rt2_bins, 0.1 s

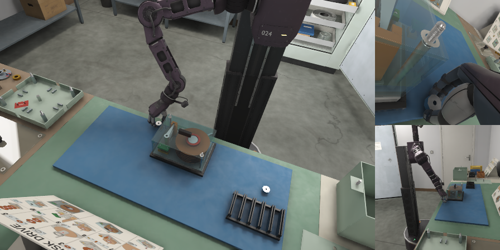R 317 -409 27, 0 0 -100, 61 -80 0, 19, tips 12 21 105, 20 52 106, 5 53 105, -8 34 51, -17 33 46. Base. Camera 995 -226 799, -67 -6 -74, -14 99 5

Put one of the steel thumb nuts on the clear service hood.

0 128 128 134 128 128 129 241 128 128 128 128 128 128 128 128 128 128 128 128 128 128 128 128 128 128
